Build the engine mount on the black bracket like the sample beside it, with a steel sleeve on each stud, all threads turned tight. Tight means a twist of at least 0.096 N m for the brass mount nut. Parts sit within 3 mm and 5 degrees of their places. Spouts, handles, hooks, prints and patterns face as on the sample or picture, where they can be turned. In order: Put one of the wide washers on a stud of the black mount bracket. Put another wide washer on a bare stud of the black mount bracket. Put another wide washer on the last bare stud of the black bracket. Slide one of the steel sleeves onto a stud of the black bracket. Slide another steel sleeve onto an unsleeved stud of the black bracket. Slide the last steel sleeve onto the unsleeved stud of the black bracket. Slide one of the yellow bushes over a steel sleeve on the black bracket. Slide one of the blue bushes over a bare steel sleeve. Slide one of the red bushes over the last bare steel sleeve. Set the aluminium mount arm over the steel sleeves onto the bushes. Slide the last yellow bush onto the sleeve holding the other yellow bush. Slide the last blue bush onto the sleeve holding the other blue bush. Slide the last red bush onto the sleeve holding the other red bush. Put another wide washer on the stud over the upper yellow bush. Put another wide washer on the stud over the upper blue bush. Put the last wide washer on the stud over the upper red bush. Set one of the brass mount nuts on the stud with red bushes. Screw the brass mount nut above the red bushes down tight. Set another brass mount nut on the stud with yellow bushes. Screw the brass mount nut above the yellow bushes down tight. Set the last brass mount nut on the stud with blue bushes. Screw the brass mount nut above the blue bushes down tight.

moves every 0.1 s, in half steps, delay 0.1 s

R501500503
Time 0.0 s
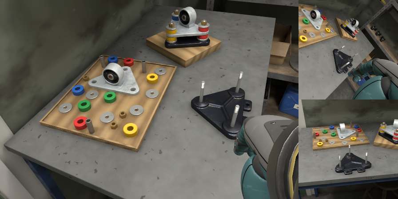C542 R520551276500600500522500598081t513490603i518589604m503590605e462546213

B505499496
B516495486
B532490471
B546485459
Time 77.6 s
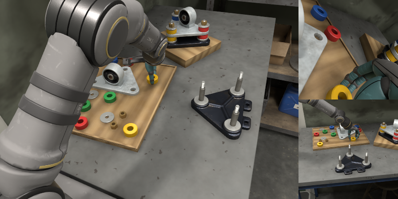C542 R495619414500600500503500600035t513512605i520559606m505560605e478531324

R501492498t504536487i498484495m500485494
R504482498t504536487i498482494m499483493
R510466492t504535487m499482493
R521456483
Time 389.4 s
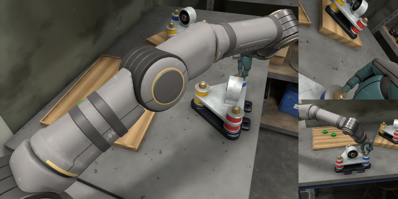C542 R562603391500600500502500600007t513526605i514552605m506537560e498553324

Rt497497500i502503500
Rt491500500i508500500
Rt487504500i512496500
Rt488506500i511494500
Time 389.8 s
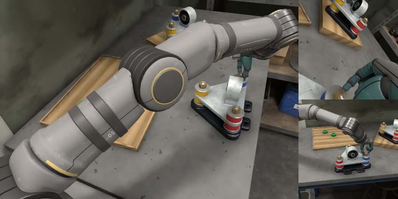C542 R562603391500600500502500600013t511521605i515557605m506537560e498553324

Rt495508499i505493499
Rt503511499i498490498
Rt509513498i494488496
Rt511508499i495491497
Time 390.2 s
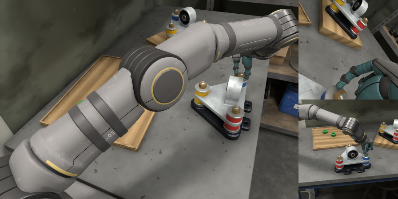C542 R562603391500600500502500600001t501529604i525549604m506537560e498552324

Ri495492497
hold
Rt510508498i495492497
Rt510509497
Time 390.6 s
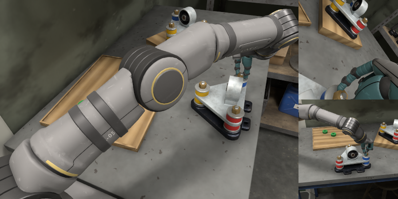C542 R562603391500600500502500600002t505528605i522549605m506537560e498553324

Rt510510496i495491496
Rt510511496
Rt509512496i496490496
hold
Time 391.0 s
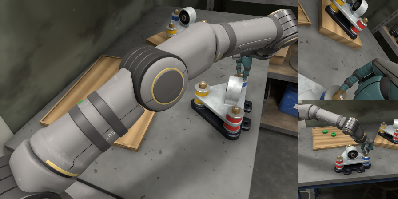C542 R562603391500600500502500600005t509526605i517551605m506537560e498553324

Rt503500500i498501500
Rt502497500i499503500
Rt501496500i499505500
Rt499497500i501504500
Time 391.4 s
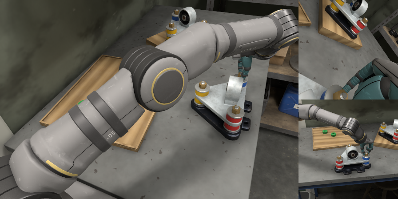C542 R562603391500600500502500600008t513524605i513554605m506537560e498553324

Rt494499500i506502500
Rt488502500i510498500
Rt487505500i512494500
Rt492507499i508493499
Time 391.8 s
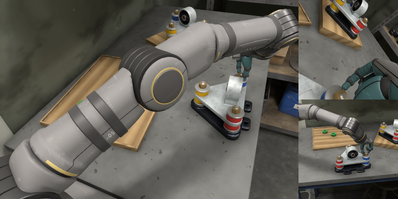C542 R562603391500600500502500600012t509522605i518557605m506537560e498552324

Rt500509499i501491498
Rt507512498i495489497
Rt509512498i493488496
Rt510508499i495492498
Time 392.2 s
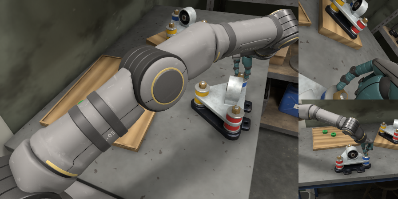C542 R562603391500600500502500600000t502530604i524548604m506537560e498553324

hold
R500500500t510508499i497492497
Rt509509498i497492497
Ri496491496
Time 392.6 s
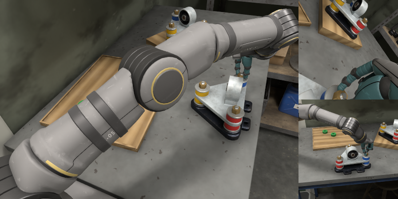C542 R562603391500600500502500600002t505529605i522549605m506537560e498552324

Rt509509497
Rt509510497i496491496
hold
Rt508511497
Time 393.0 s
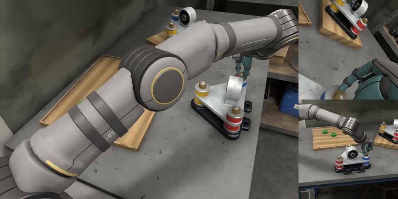C542 R562603391500600500502500600004t507527605i519550605m506537560e498552324

Rt500499500i500502500
Rt498496500i502505500
hold
Rt496498500i503502500
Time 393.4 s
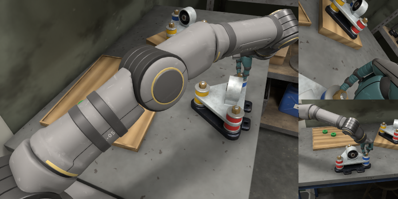C542 R562603391500600500502500600007t508525605i518553605m506537560e498552324

Rt494501500i505499500
Rt493504500i506496500
Rt495505499i505495499
Rt500507499i501494499
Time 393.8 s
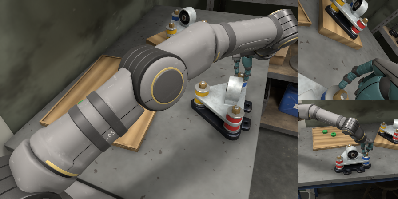C542 R562603391500600500502500600009t502524605i523554605m506537560e498552324

Rt506510499i496491498
Rt510512499i494488497
Rt511508499i494491497
hold
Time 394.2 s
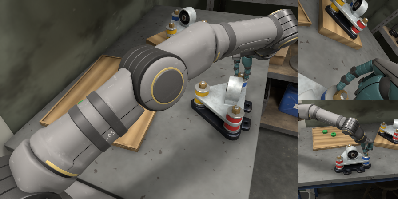C542 R562603391500600500502500600001t502529605i524549605m506537560e498552324

hold
Ri497492497
Rt509509499
hold
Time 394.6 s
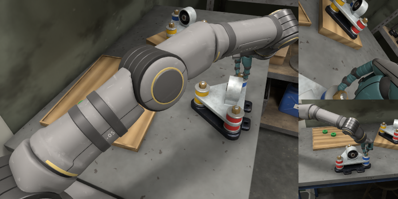C542 R562603391500600500502500600002t503528605i521550605m506537560e498552324

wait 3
Rt506511497i497490496
Rt503506499i500495498
Rt498500499i503501499
Rt497498500i503503500
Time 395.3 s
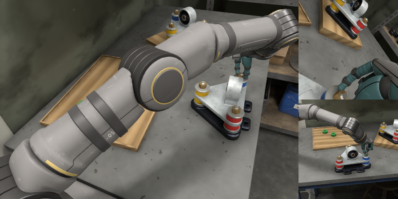C542 R562603391500600500502500600002t503528605i522550605m506537560e498552324

Rt500496500i500504500
Rt506494500i495505500
Rt510494500i491505500
Rt511496500i490504500
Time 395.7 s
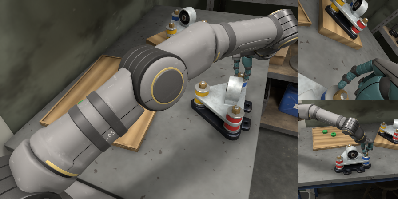C542 R562603391500600500502500600007t502525605i523554605m506537560e498552324

Rt499501500i500500501
Rt502500500i497501501m500500502
Rt502499500
R500500500500502500500t504497500i496502500
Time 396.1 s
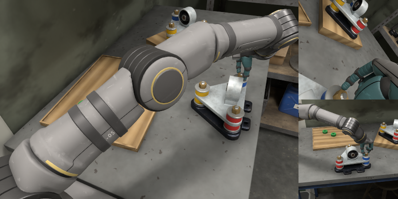C542 R562603391500600500502500600012t509523605i517557606m506536560e498552324

R500500500502516501500
R499502502502536501500
R497500501502550501500
R498500499500556500500
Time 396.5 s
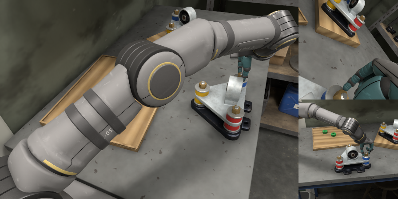C542 R562603391499600500510500599015t512520605i513559606m506537562e496549324

R499498497500556500500
R501498498498556499500
R500498500498554499500e451478525
R499498502498552499500
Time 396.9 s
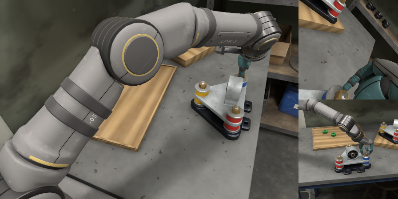C542 R562604391499600501543500590015t512520605i513559606m506537562e488540326

R502498501500538500500
R502498501
hold
hold
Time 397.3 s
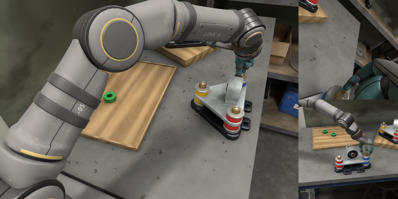C542 R562603391499600500564500577015t512520605i513559606m506537562e482539329

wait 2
Rt500507500i499494500
hold
Ri500494500
Rt500506500i501493500
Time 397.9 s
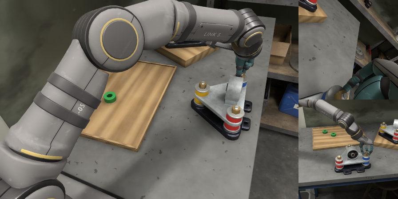C542 R562603391500600500564500577010t512524605i512555606m506537562e482539329

Rt501506498i501494498
Rt502518493i503482493m500500499
Rt504529487i506472486m500500497
Rt504533484i506469483
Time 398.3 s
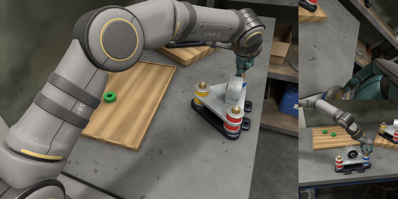C542 R562603391500600500564500577006t513526605i513552606m506537562e482539329

hold
Rm500500497
R500500500500508500500i506469483
R500500500500522500500m500500497
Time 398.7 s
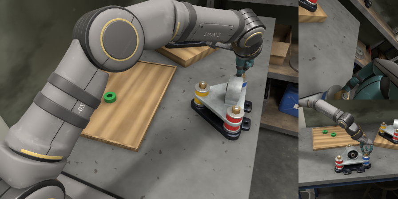C542 R562603391500600500564500577005t513527604i514552605m506537559e482539329

R500500500500536500500
R500500500500544500500t505532484m500500497
R500500500500546500500
R500500500500546500500
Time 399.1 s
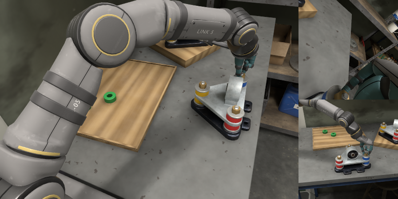C542 R562603391499600501576500565005t511527604i513551605m506537556e478539332

R500500500498546499500
R501500498498546499500t507532484m500501499
R500500500500546500500
R498498499500546500500
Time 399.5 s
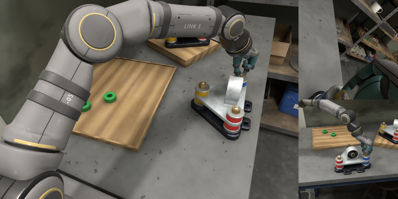C542 R562604391500600500591500541005t511527604i513552605m506537554e473543338

R498498499500546500500
R498500499500546500500
R498500499500546500500
R498500499500546500500
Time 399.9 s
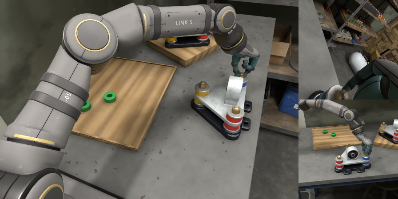C542 R562603391500600500599500514005t512527604i513552605m506538553e470549342

R498500499500546500500
R501498498500546500500
R501498498500546500500
R501498498499546502500
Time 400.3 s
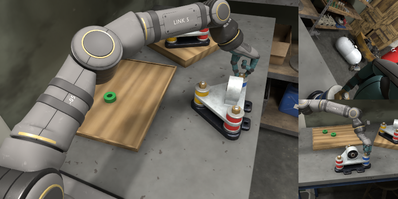C542 R562603391501600500599499487005t511527604i514552605m506538553e472555344

R499500497500540500500
hold
hold
R498498496501502503500t510532484
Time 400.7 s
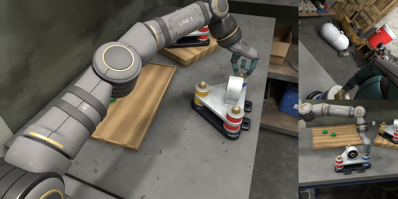C542 R562603391501600500593499464005t510527604i514552605m506538553e480562343

hold
hold
R498500499500500500500
hold
